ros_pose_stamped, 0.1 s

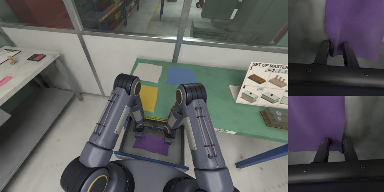R 391 -92 702, 0 0 -100, 100 -3 0, 26. L 395 103 703, 0 0 -100, -100 3 0, 27. Base. Head 10 50. Camera 49 14 1586, 63 11 -77, 17 -98 0
right_pose: {position: {x: 0.3906, y: -0.0916, z: 0.7025}, orientation: {x: 0.716, y: 0.698, z: 0.000, w: 0.001}}
right_gripper: {position: 0.0261}
left_pose: {position: {x: 0.3950, y: 0.1033, z: 0.7025}, orientation: {x: 0.696, y: -0.718, z: 0.001, w: 0.001}}
left_gripper: {position: 0.0271}
base: {forward: 0.0000, left: 0.0000, turn_left: 0.000}
head: {pan: 0.174, tilt: 0.873}

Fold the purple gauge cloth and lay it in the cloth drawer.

right_pose: {position: {x: 0.3876, y: -0.0924, z: 0.7014}, orientation: {x: 0.716, y: 0.698, z: 0.001, w: 0.002}}
right_gripper: {position: 0.0206}
left_pose: {position: {x: 0.3931, y: 0.1029, z: 0.7021}, orientation: {x: 0.696, y: -0.718, z: 0.001, w: 0.002}}
left_gripper: {position: 0.0245}
base: {forward: 0.0000, left: -0.0001, turn_left: 0.000}
